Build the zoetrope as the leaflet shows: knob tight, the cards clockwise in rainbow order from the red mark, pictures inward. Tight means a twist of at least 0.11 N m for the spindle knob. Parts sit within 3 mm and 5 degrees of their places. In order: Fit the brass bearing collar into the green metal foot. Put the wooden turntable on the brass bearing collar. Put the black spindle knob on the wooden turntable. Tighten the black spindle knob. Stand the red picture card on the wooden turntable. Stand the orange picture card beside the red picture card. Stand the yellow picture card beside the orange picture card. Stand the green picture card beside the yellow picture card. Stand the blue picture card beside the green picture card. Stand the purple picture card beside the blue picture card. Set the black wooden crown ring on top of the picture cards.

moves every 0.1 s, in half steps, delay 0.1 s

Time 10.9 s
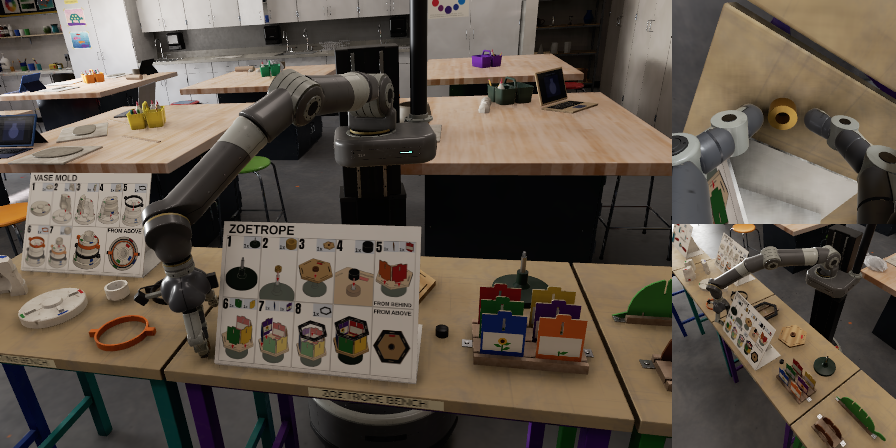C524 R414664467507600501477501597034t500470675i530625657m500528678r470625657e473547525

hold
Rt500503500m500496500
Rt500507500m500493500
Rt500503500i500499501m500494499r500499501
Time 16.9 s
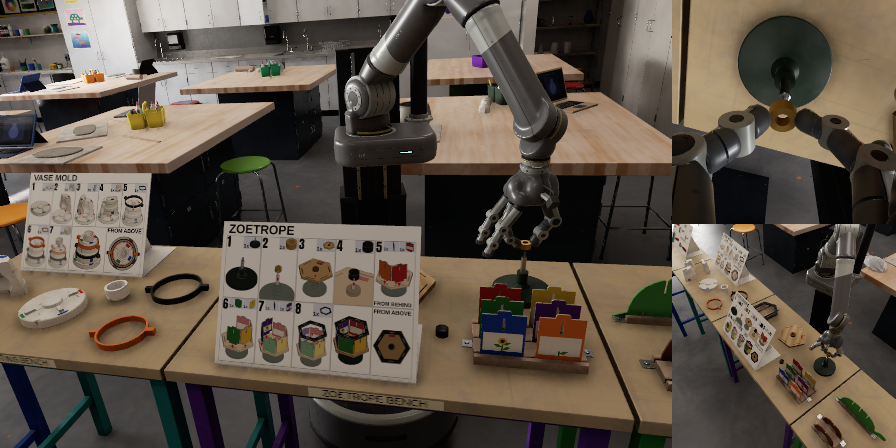C524 R601634504500600507400501494020t500476675i530598675m500519677r470595677e561493555

hold
R500500500
Rt500511497i500499500m500483493
hold
hold
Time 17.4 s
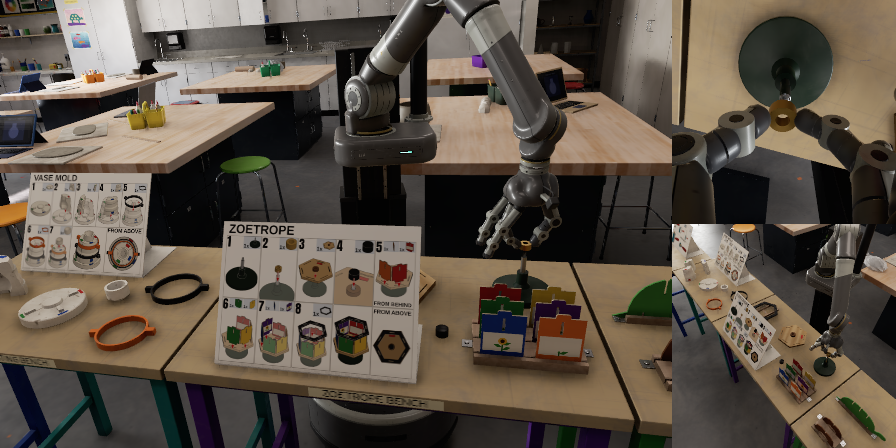C524 R601634505501600507400501494020t500476675i530597675m500519677r470595677e561493555

Ri500498501
R498500498
R498502496
R498502496498500500500
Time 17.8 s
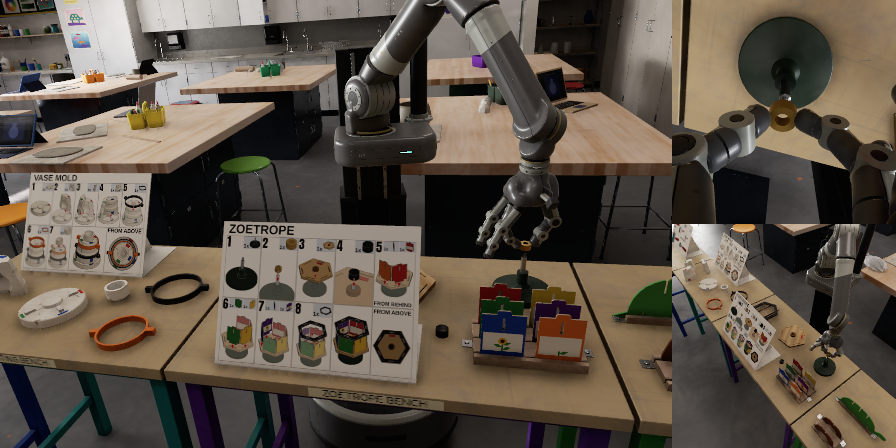C524 R601634504501600507400501494019t500476675i530596676m500519677r470595677e561493555

R500504498
R500506500
R500510500
R500510500
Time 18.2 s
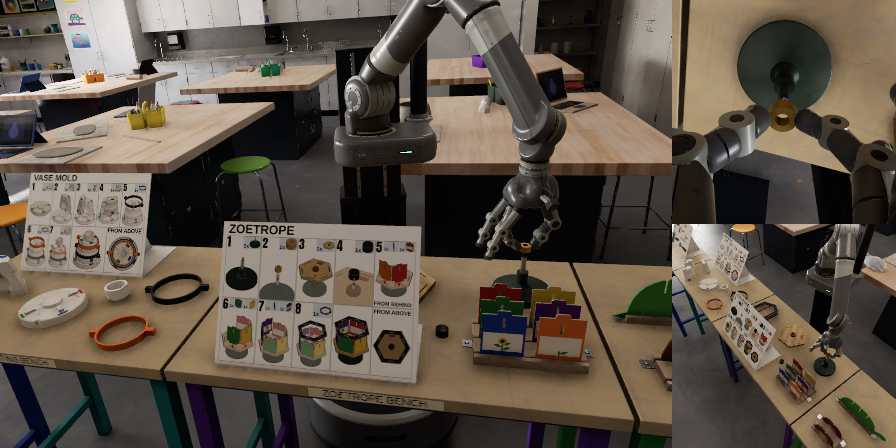C524 R601635504501600506400501494019t500476675i530595676m500519677r470595677e562494554

R500508500
R500508500
R498510500
R498510500
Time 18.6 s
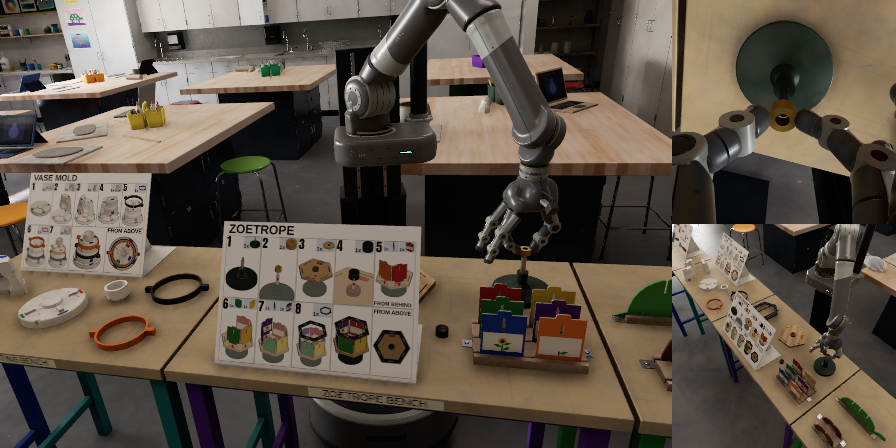C524 R601637504501600506400501494019t500476675i530595676m500519677r470595677e562495553

R500510500
R500510500
R500510500
R500510500
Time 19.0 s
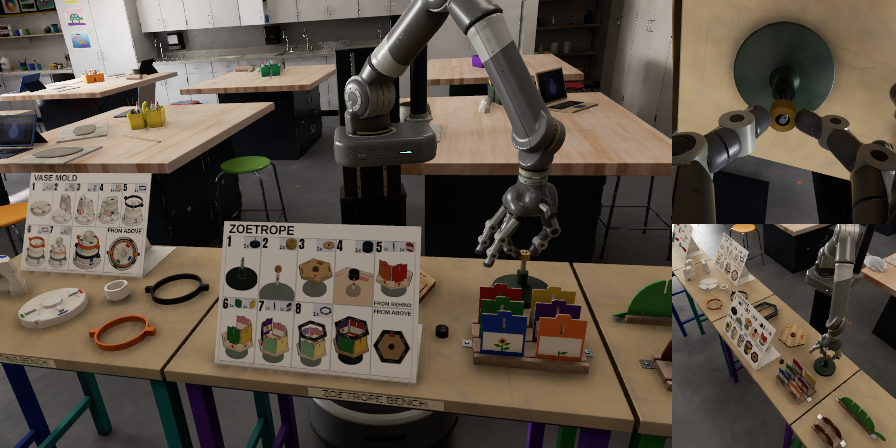C524 R601640504501600506400501494019t500476675i530595676m500519677r470595677e563496552

R500510500
R500510500
R500510500e498506492
R500510500e498506492
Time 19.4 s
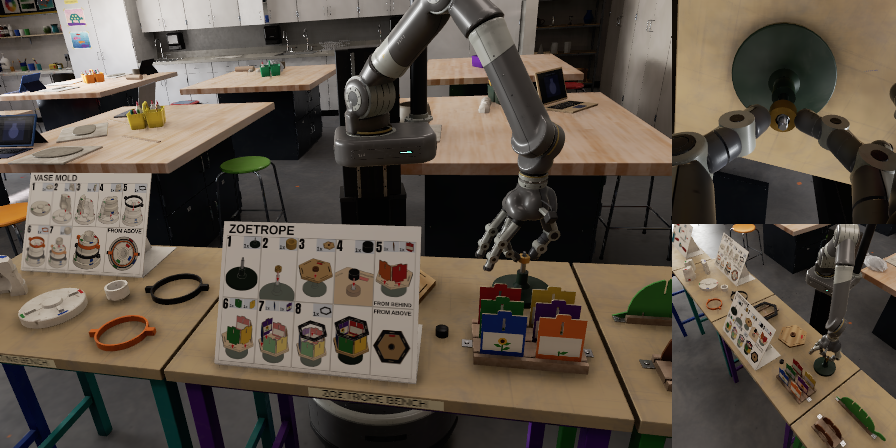C524 R601642504501600506400501494019t500476675i530595676m500519677r470595677e564497552

R500510500e502506496
R500510500e502506496
R500510500
R500508500
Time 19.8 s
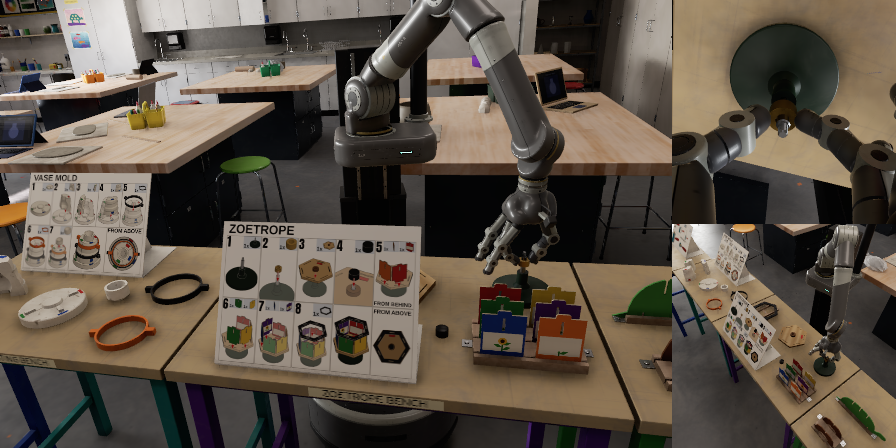C524 R601644504501600506400501494019t500476675i530595676m500519677r470595677e564499550

R500510500
R500510500
R500510500
R500510500
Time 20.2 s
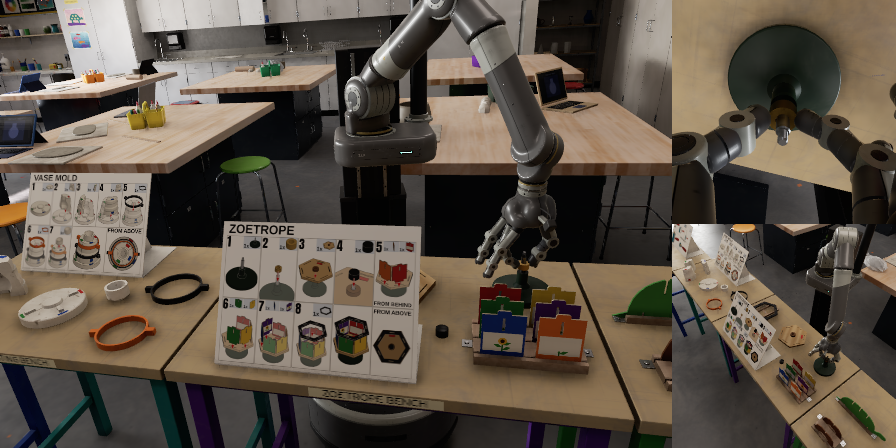C524 R601647504501600506400501494019t500476675i530595676m500519677r470595677e564500549

R500510500
R500510500
R500508500
hold
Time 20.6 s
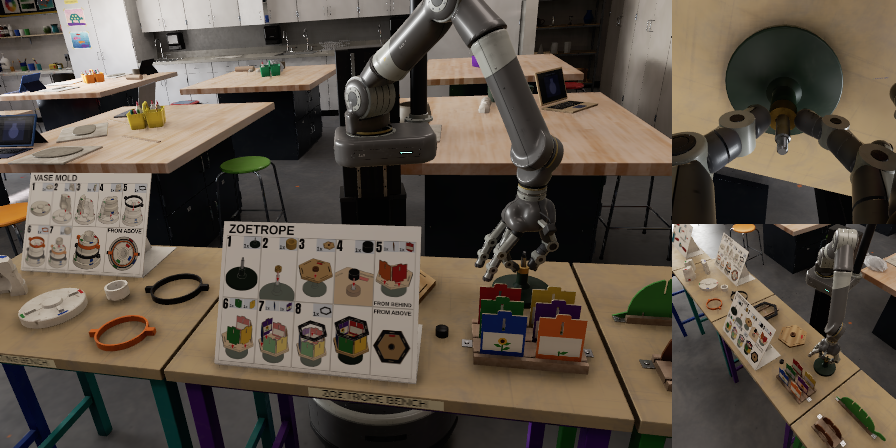C524 R601649504501600506400501494019t500476675i530595676m500519677r470595677e565502548

R500500500
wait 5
Rt500509497i500499500m500485495
Rt500497503i500498500m500501502r500499500
Rt500466509i500497501m500528508r500497501
Rt500447506i500497501m500550507r500497501
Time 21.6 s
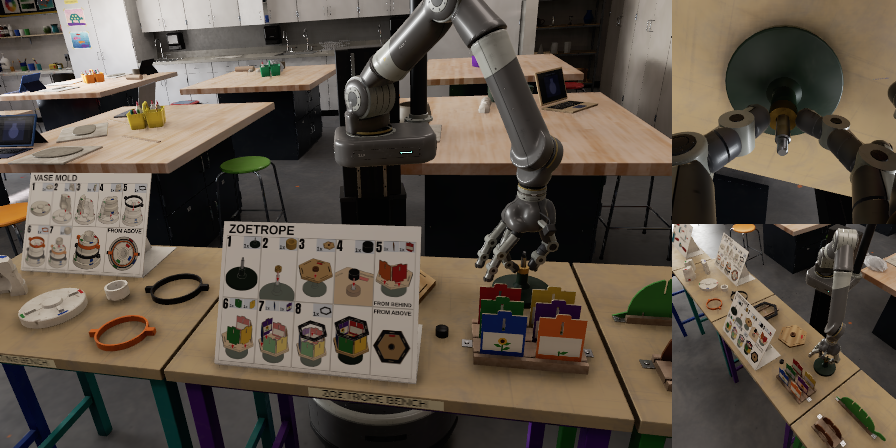C524 R601649504501600506400501494034t500469680i530593677m500526681r470593677e565501548

Rt500441497m500562498r500497501
Ri500498501
Rm500524494
Rt500489496
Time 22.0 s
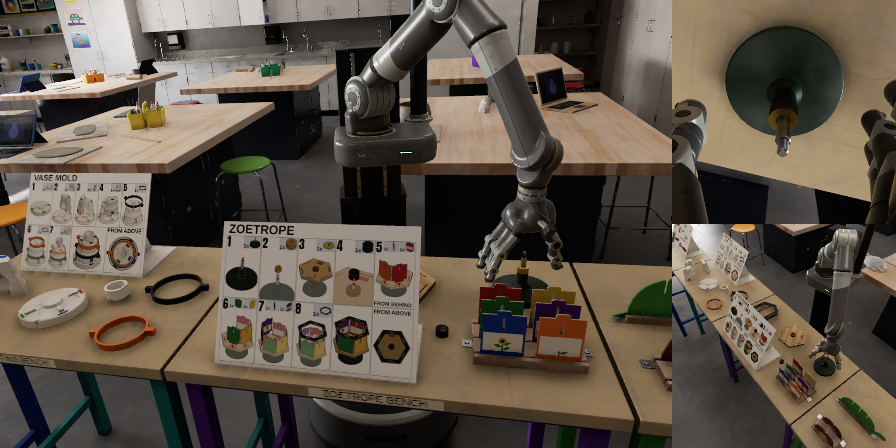C524 R601649504501600506400501494146t500415679i530591678m500585680r470591678e565502548

Rm500503498
R500486500t500503498i500493500m500494499r500493500
R500454500t500510499i500488500m500488499r500487500
R494424502498500500500t500511500i500489500m500489500r500488500
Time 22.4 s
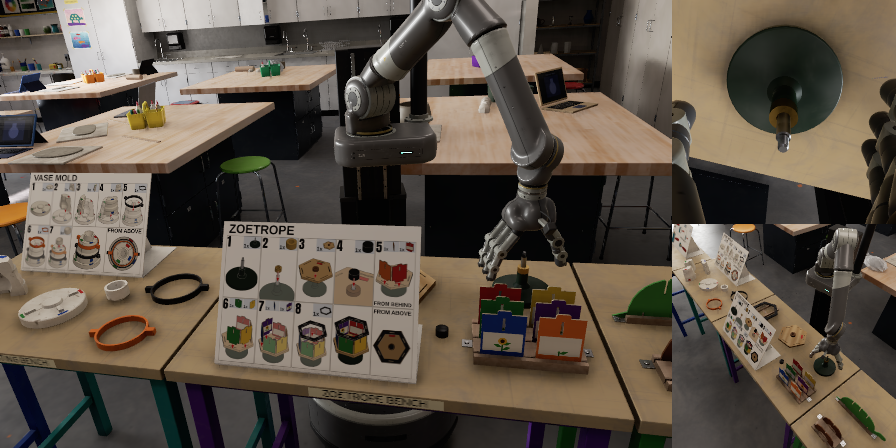C524 R601645504501600506400501494145t500415676i530583679m500583678r470583678e564499550

R482408505494498498500t500509500i500489500m500489500r500489500
R462418509486494495500t500508500i500496500m500496500r500495500
R431452515474490491500t500507500i500496500m500496500r500495500
R407482520467488487500t500499500i500500499m500499500r500499500
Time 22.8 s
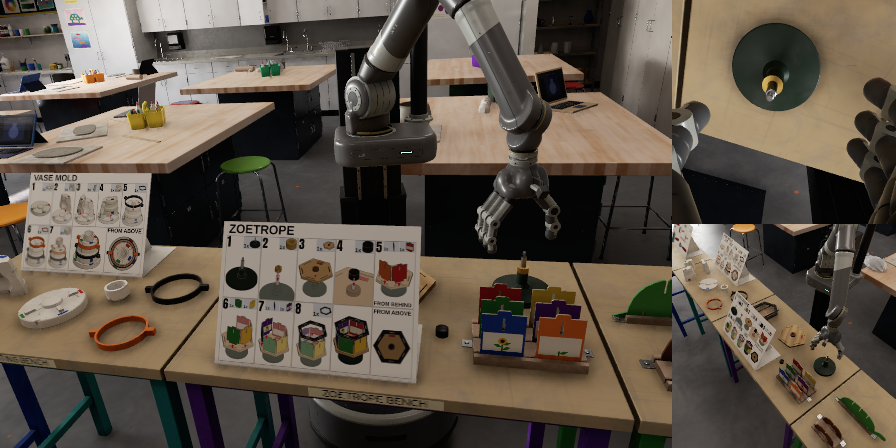C524 R595629505504600497401504490127t500424677i530574678m500574678r470573678e557488559

R391498522470486489500t500499500i500496500m500496500r500497500
R379508523476484495500t500501499i500497500m500497500r500499500
R377516523486484503500t500502500i500499500m500499500r500499500
R377520521496486510500t500508501i500496501m500497501r500495501
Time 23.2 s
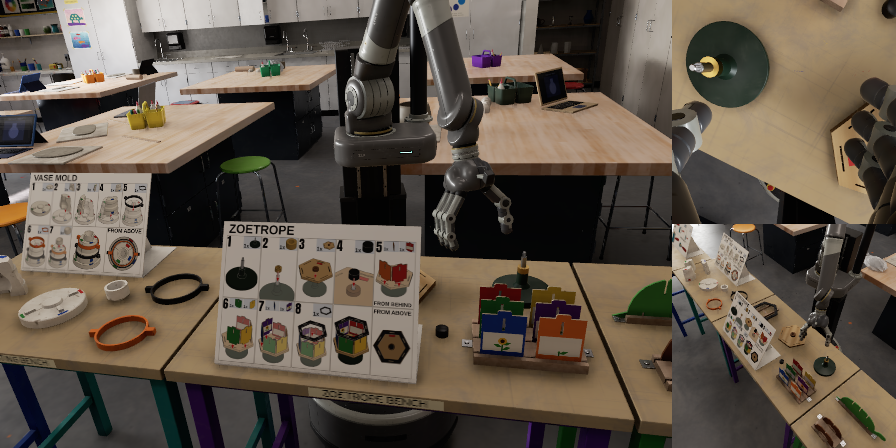C524 R566630510512596477403506476122t500425676i530571678m500571678r470571678e538476568

R379522519507484514500t500500499i500499500m500500499r500499500
R381526519513484514500t500504500i500498500m500498500r500498500
R389530516516486509500t500499499i500501499m500501499r500502499
R400530514518488503500m500501500e445516464
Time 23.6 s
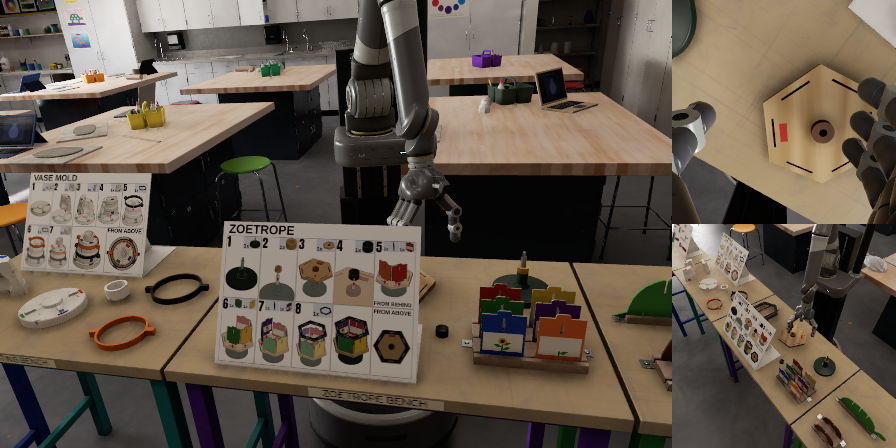C524 R540635514506599485406500465117t500429676i530569678m500569678r470569678e525477563

R408530511520488501500r500502500
R412536511522486499500i500501500
R420540511520488497500
R450540506514494497500
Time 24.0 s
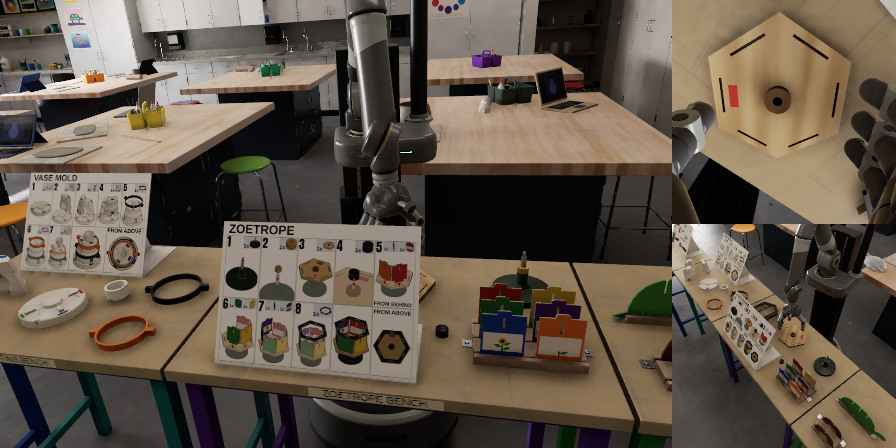C524 R521643517508600501411508456119t500428676i530571678m500571678r470571678e510483554

R480534503506498500500
R496520500
R498508500
hold
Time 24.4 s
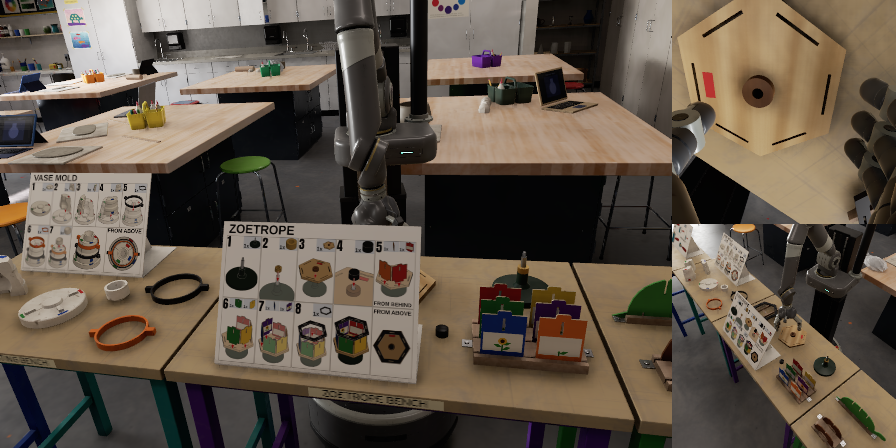C524 R518648517508600504411509455119t500428676i530571678m500571678r470571678e508487549

hold
hold
R500520498
R500540498
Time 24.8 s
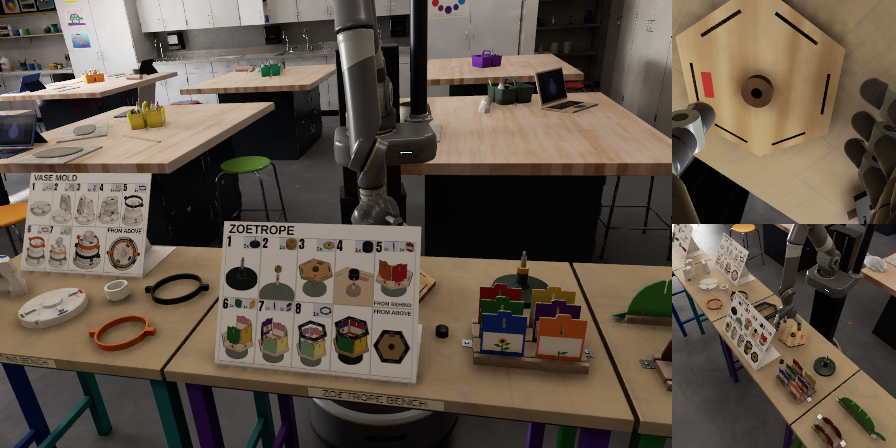C524 R518650517508600504411509455119t500428676i530571678m500571678r470571678e508488547

R500548496
R500544498
R500534502
R500526500
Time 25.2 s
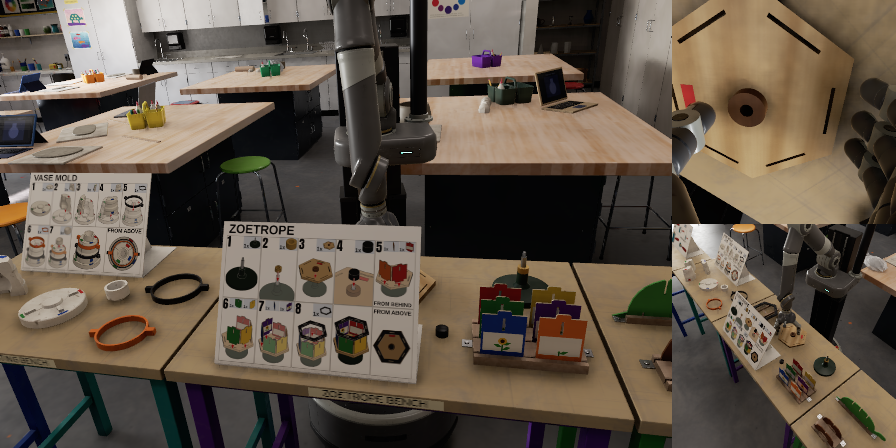C524 R518660517508600504411509455119t500428676i530571678m500571678r470571678e507496539

R500516500500500502500
R500506500
R500500500500500500500
hold
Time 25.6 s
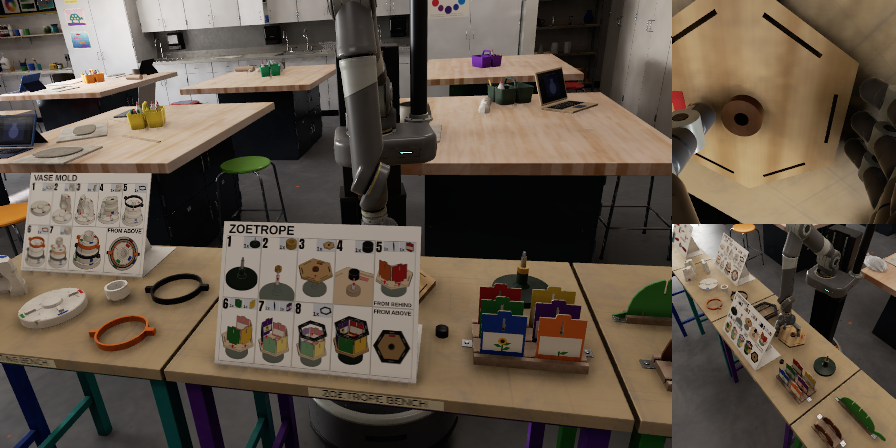C524 R518662517508600504411509456119t500428676i530571678m500571678r470571678e508497538

R500500500t500509500i500491500m500491500r500492500
Rt500512500i500487500m500488500r500488500
Ri500488500m500488500r500488500
Rt500498500i500499500m500499500r500495500
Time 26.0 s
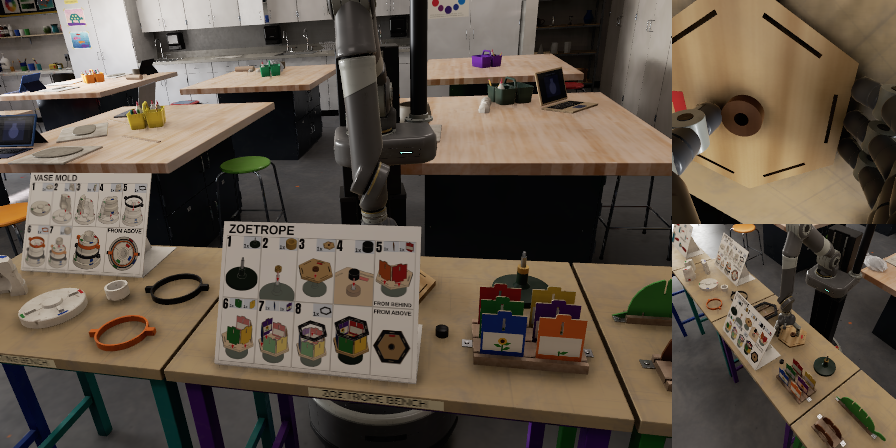C524 R518662517508600504411509456105t500434676i530562678m500562678r470562678e508497538

Rt500502501i500497500m500497500r500498500
Rt500512502i500493501m500494501r500495501
Rt500521501i500490501m500490501r500492501
Rt500519500
Rt500522499i500487500m500487500r500488500
Rt500521499i500486500
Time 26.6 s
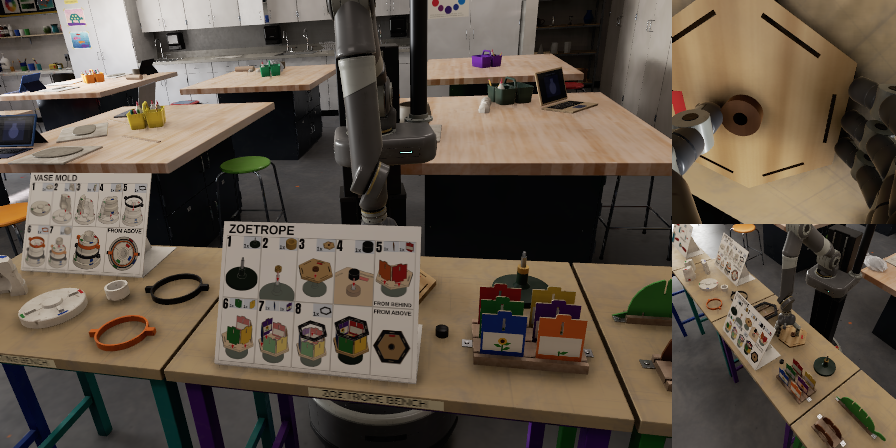C524 R518662517508600504411509456103t500435677i530561678m500561678r470561679e508497538

hold
hold
R502476500
R506448500
R522432497500502500500
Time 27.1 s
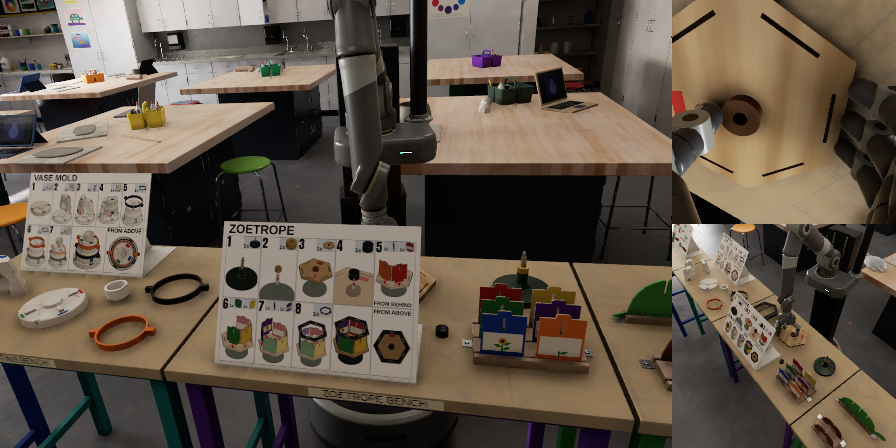C524 R518659517508600504411509456103t500434676i530561678m500561678r470561678e509493542

R538428495500504500500
R554428488500506500500
R567426485502506500500
R575430485502506498500e536466547
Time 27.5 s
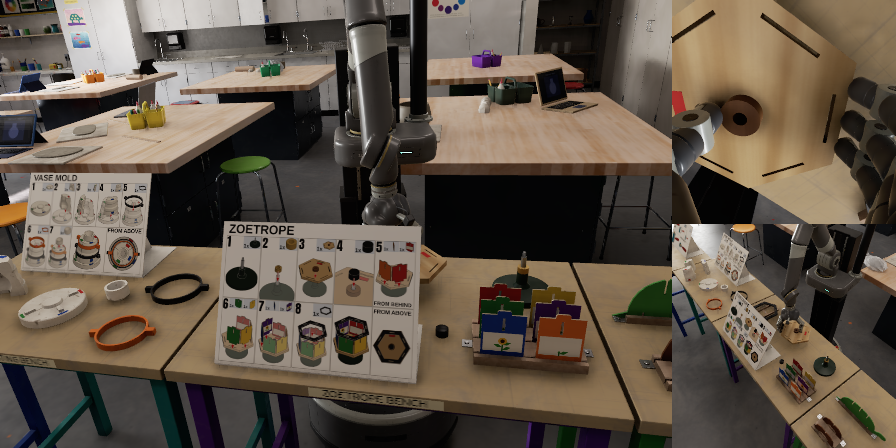C524 R528643515507600503409508459103t500434676i530561678m500561678r470561678e518482554

R581440483500508498500e532476539
R587452481500508500500
R595464480502508500500
R599478480502510498500
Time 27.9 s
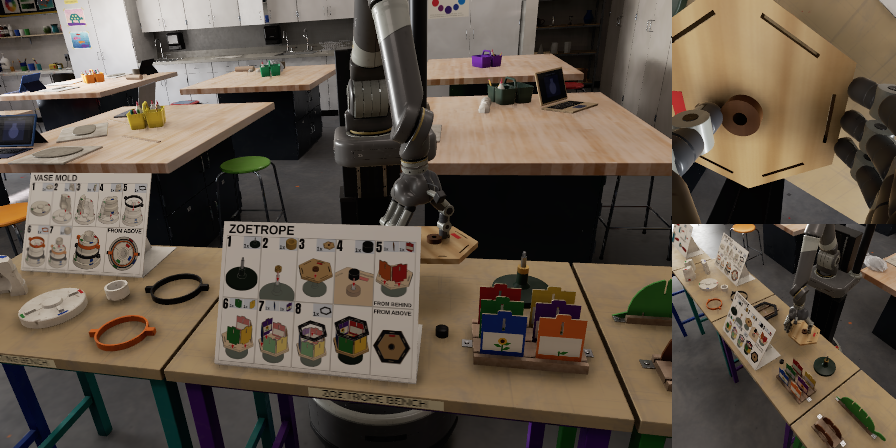C524 R547630511507600503407508464103t500434676i530561678m500561678r470561678e528478561

R599488480500510498500
R597490480500510498500
R601490480500510498500t500520500i500488500m500488500r500489500
R601488480500508498500
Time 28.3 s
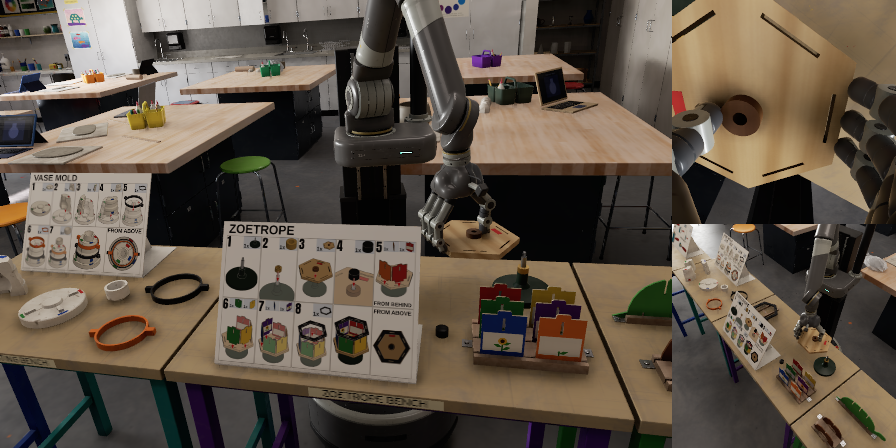C524 R566628507508600503405508471103t500434676i530561678m500561678r470561678e536480560

R595488480500508498500
R581500483500508498500
R564514488498506498500
R536526493
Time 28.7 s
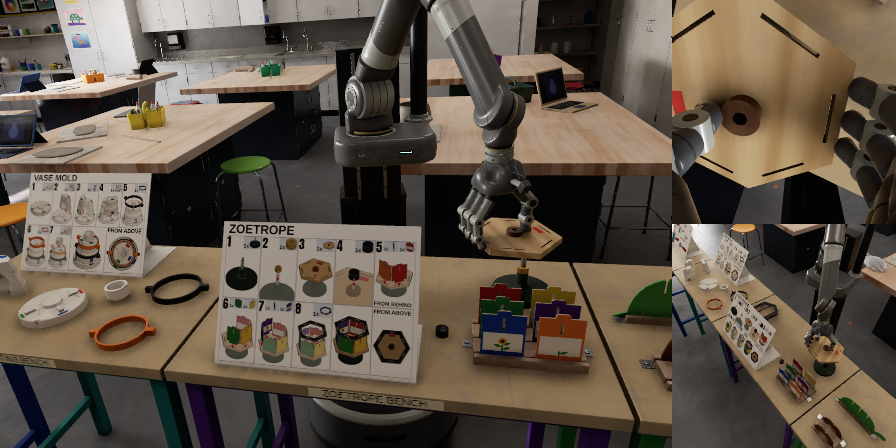C524 R589627503508600502403508479103t500434676i530561678m500561678r470561678e549486557

R510530498
R498520500500500498500
R498506500
R500500500
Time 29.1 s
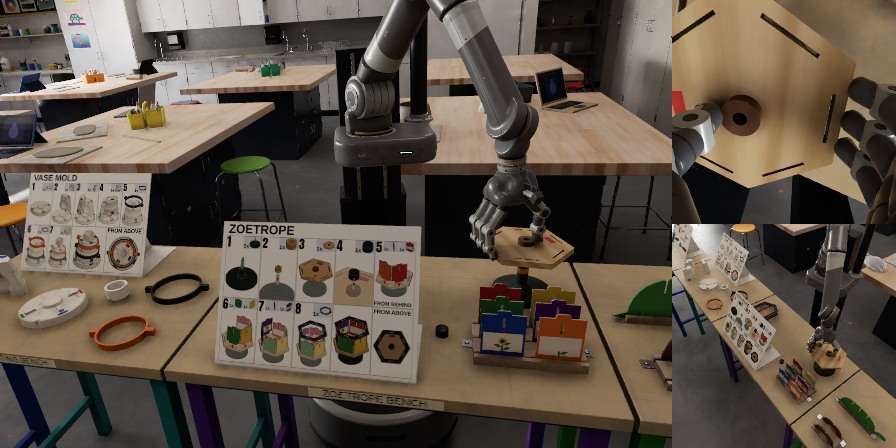C524 R592632502508600502402508479103t500434676i530561678m500561678r470561678e551488554

hold
hold
hold
hold
R500498500500500498500
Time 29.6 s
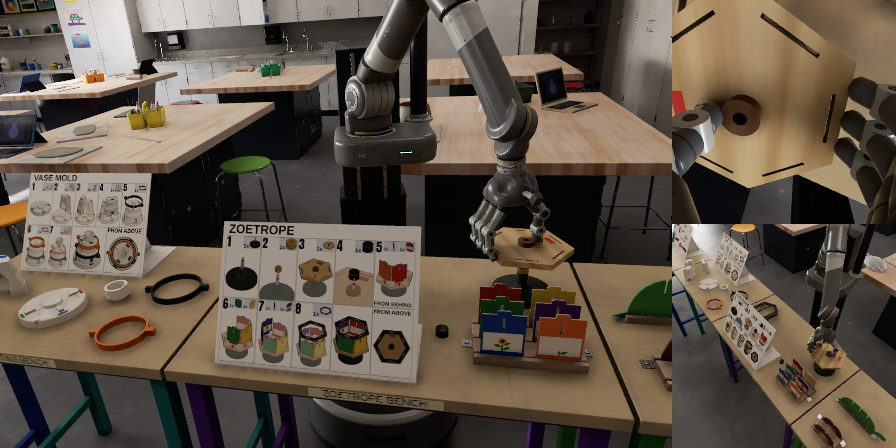C524 R592633502508600502403508479103t500434676i530561678m500561678r470561678e551488554

R498500498
hold
R498502498
R500506500
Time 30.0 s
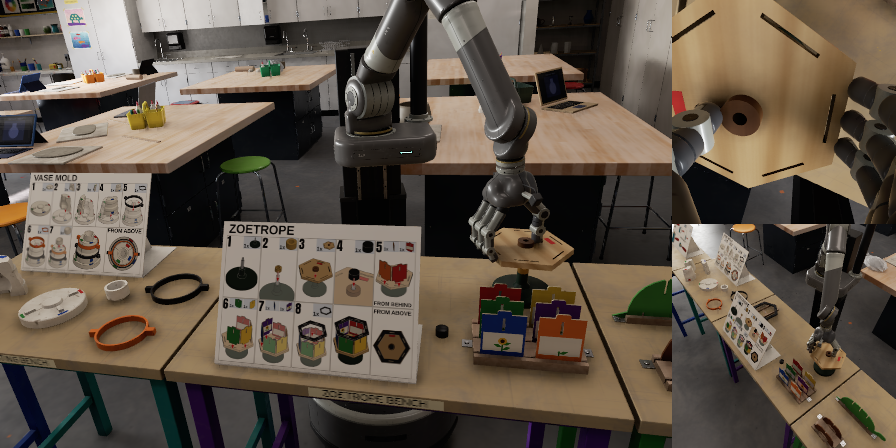C524 R592633502509600502403509479103t500434676i530561678m500561678r470561678e550489554

R500510500
R498510500
R498508500
R500508500
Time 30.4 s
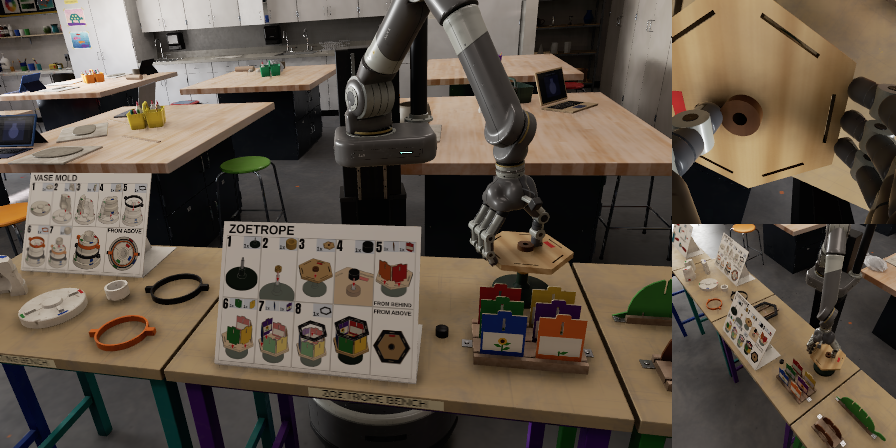C524 R592635502509600502403509479103t500434676i530561678m500561678r470561678e551490553

R500508500
R500510500
R500510502
R500498500
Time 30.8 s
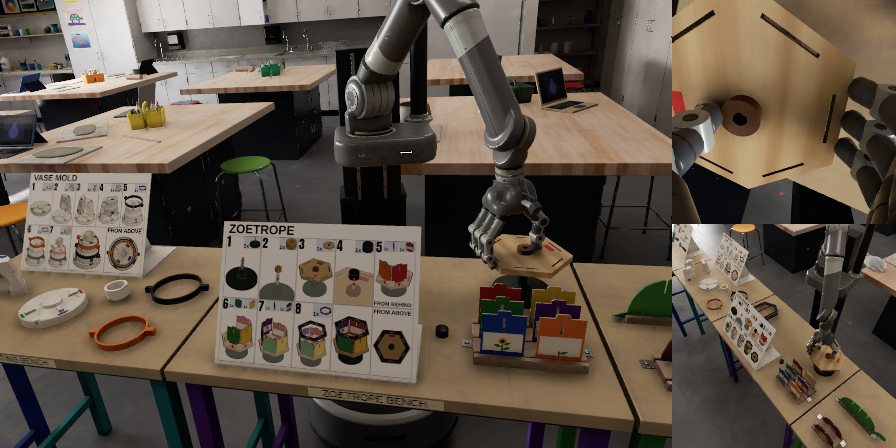C524 R592638502509600502403509479103t500434676i530561678m500561678r470561678e551491551

R500494500
hold
hold
hold
hold
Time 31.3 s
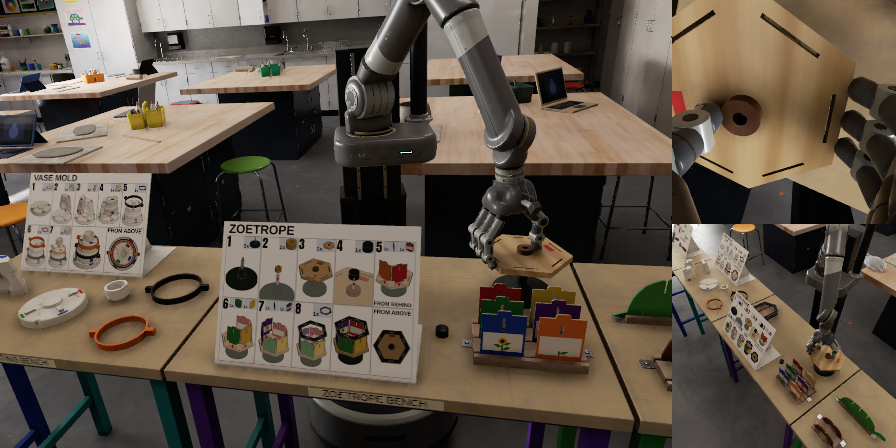C524 R592637502509600502403509479103t500434676i530561678m500561678r470561678e551491551

hold
R500500500
R500504502
R500508502
R500510500
R500508500
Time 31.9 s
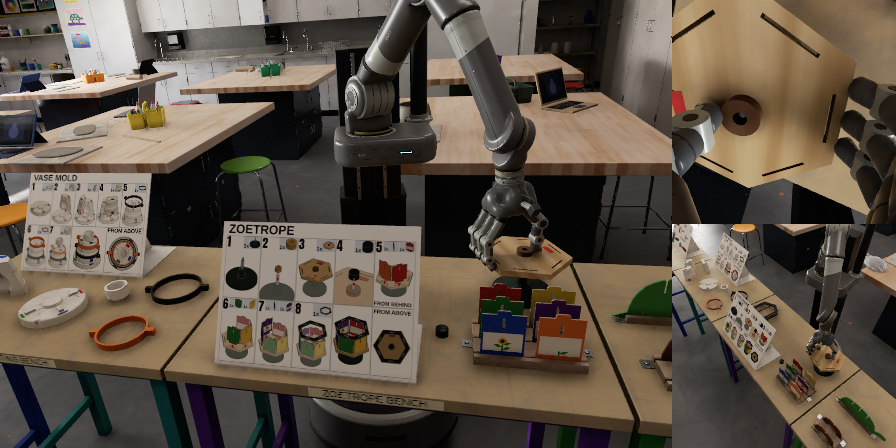C524 R592639502509600502403509479103t500434676i530561678m500561678r470561678e552492550

R500508500
R500508500
R500508500
R500508500
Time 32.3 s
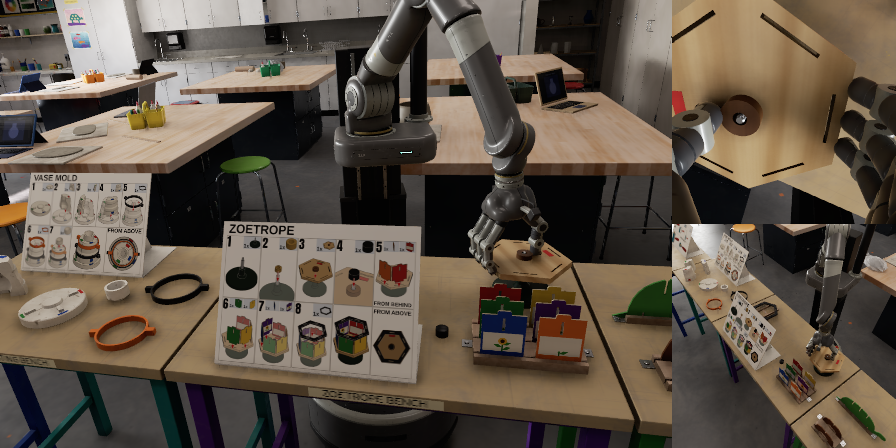C524 R592641502509600502403509479103t500434676i530561678m500561678r470561678e553493549

R500508500
R500508500
R500508500
hold
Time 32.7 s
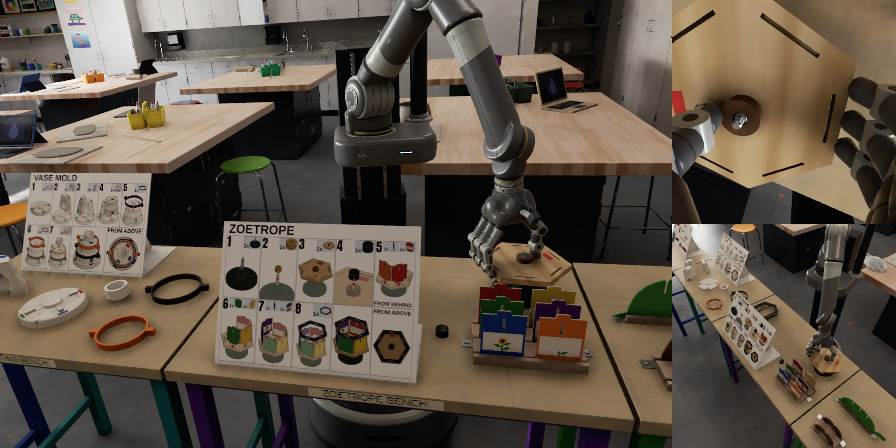C524 R592643502509600502403509479103t500434676i530561678m500561678r470561678e553494548

R500500500
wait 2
R500502500t500514500i500492500m500492500r500493500
Rt500504500i500498500m500498500r500498500
Rt500499500i500501500m500501500r500501500
Rt500498500i500502500m500502500r500502500
Rt500497500i500503500m500503500r500503500
Rt500496500i500504500m500504500r500504500
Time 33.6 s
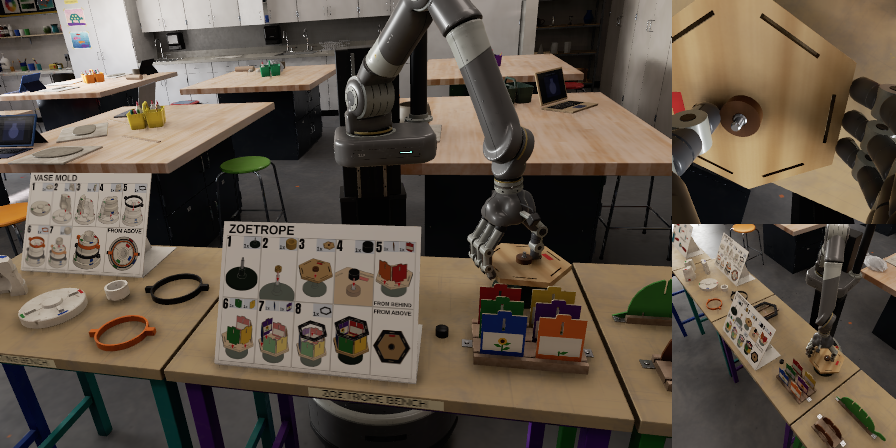C524 R592644502509600502403509479107t500432676i530563678m500563678r470563678e553494548

Rt500493500i500508500m500507500r500507500
Rt500496500i500506500m500506500
hold
hold
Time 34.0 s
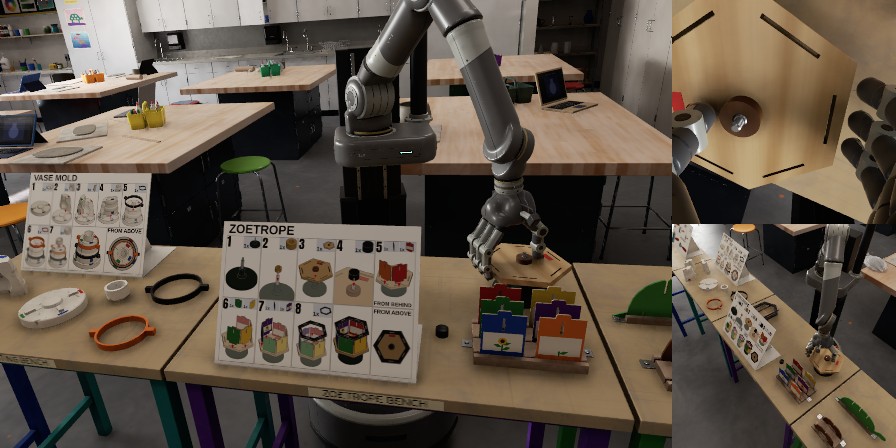C524 R592644502509600502403509479118t500427676i530569678m500569678r470569678e553494548

hold
Rr500501500
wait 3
R500472500498500500500t500506500i500495500m500495500r500496500
R498446500496498500500t500513500i500488500m500489500r500489500
R484440493490486498500i500488500m500488500r500489500
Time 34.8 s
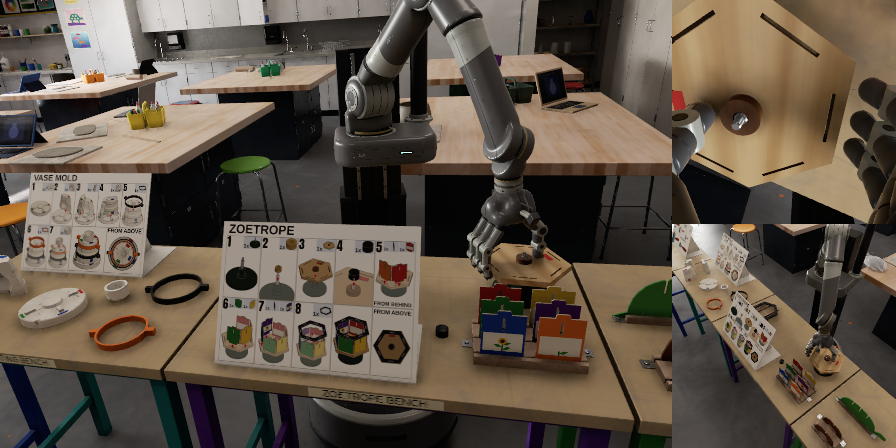C524 R592642502509600501403509479118t500428676i530569678m500569678r470570678e553493549

R469450483482474499500t500508500i500488500m500488500r500489500
R459464472474464499500t500505500i500488500m500488500r500489500
R451476468470456501500t500505500i500488500m500488500r500489500
R443482464470450507500t500507500i500488500m500488500r500488500
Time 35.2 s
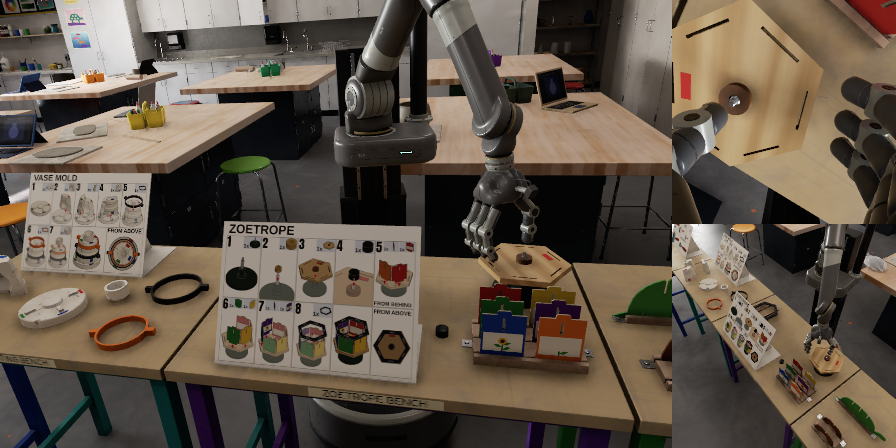C524 R586630498511599489408506461091t500439676i530553678m500554678r470555678e546484557

R438486460474448511500t500509500i500488500m500488500r500488500
R436492454479444515500t500509500i500488500m500488500r500488500
R434496452485442519500t500511500i500489500m500489500r500488500
R434498452491442522500t500511500i500495500m500495500r500494500
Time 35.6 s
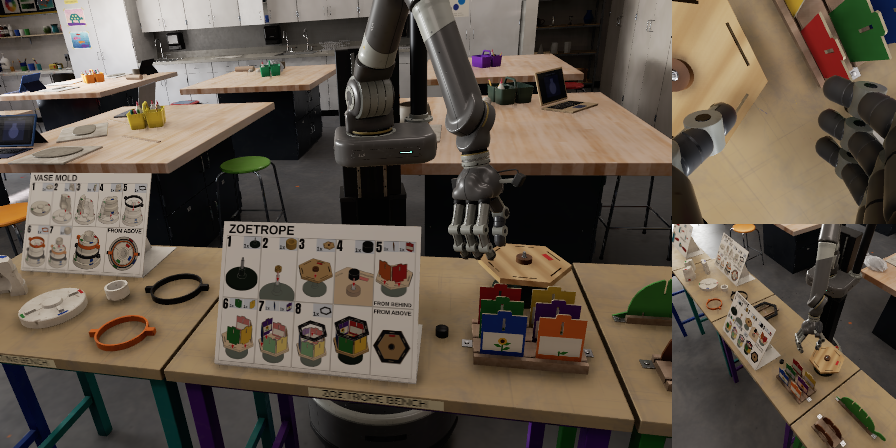C524 R571627487511596474437486424065t500449676i530537678m500537678r470539678e535482557

R434502450495442524500t500512500i500496500m500496500r500494500
R436508452503444526500t500512500
R440514454511448528500t500502499i500497499m500497499r500497499
R448528460515454525500t500507498i500495499m500495499r500495499
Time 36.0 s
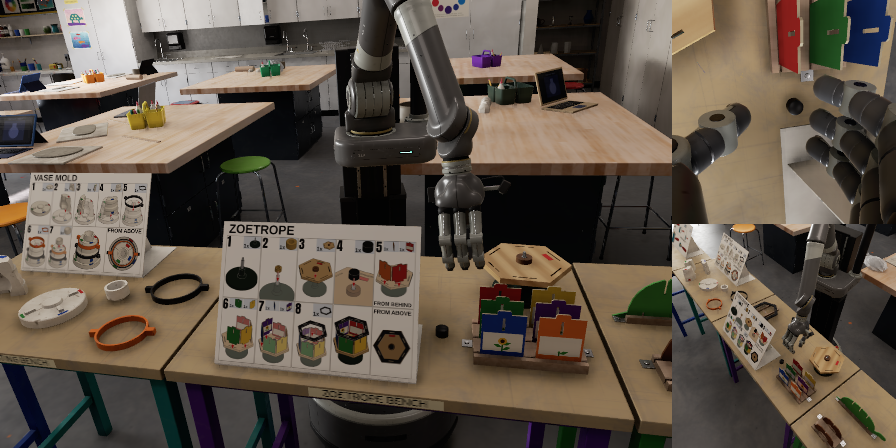C524 R556628476504597477480478405047t500462676i530532678m500532678r470532678e527486549

R459540466515460521500t500502500i500499500m500499500r500499500e480548445
R471544477511474514500t500507499i500498500m500498500r500498500
R484544489506486508500t500502501i500503501m500502501r500502501
R492544496r500502500
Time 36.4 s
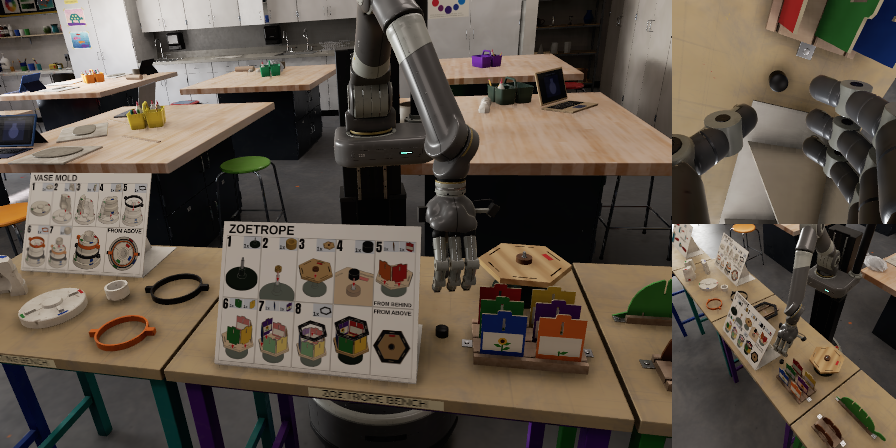C524 R548636470496599486507486401041t500465675i530529678m500529678r470530678e524494540

R498542496500498502500i500502500m500502500
R500538498500498502500
R500534500
R500520500
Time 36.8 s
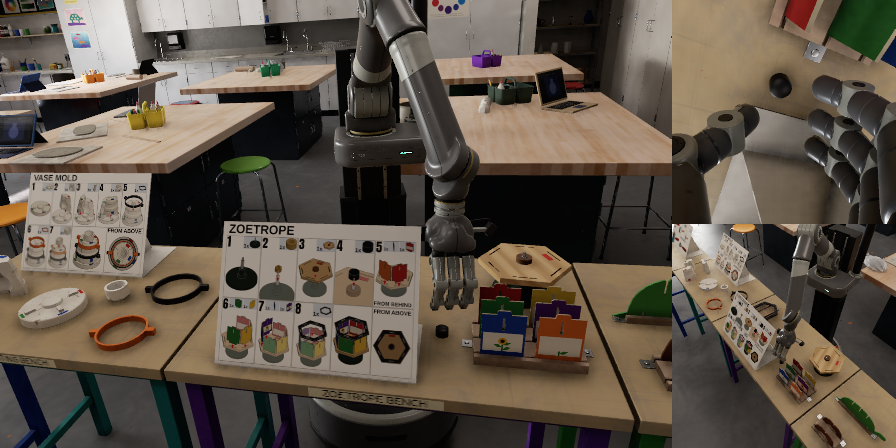C524 R547645469494599488511488401042t500466676i530531678m500531678r470531678e526500535

R500508500
hold
hold
hold
